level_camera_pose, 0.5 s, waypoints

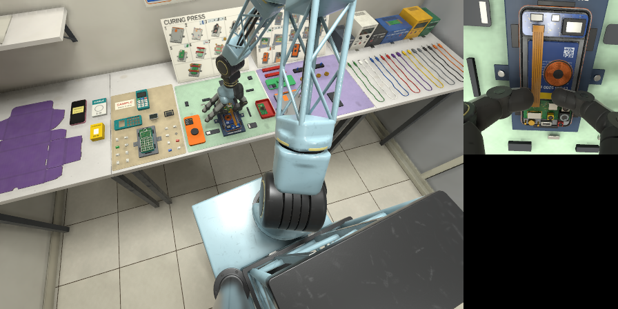R -5 791 650, 0 100 -1, -96 0 -27, 20, tips 0 -20 158, 30 124 157, 0 23 166, -30 124 157. Base. Camera 831, 0 89 46, 100 0 0
R499698413500600499404500473020t500500500i500500500m500500500r500500500 B500500500

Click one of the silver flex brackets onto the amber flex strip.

R467699428501600499404500473015m500495495
